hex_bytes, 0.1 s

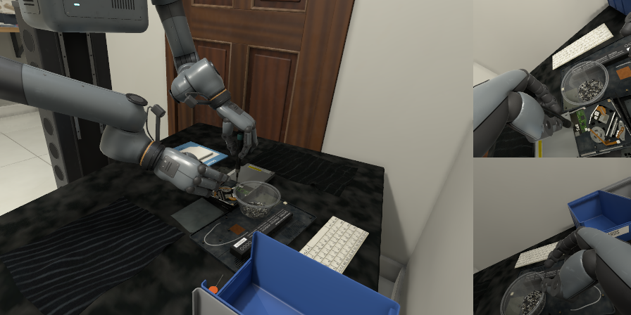R -17 323 556, 72 50 48, 56 -1 -83, 8, tips 16 29 123, 25 64 125, 6 44 75, -13 40 67. L 29 329 713, 6 100 6, -94 3 34, 8, tips 16 -34 123, 24 -57 124, 6 -59 124, -14 -43 56. Base. Camera 960, 3 44 90, 100 -7 0

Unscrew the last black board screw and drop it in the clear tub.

800800800800800800EB18008008008008008008008008008008008007FF806804819809A8CFFF800800800800800800800800800800800800800800800
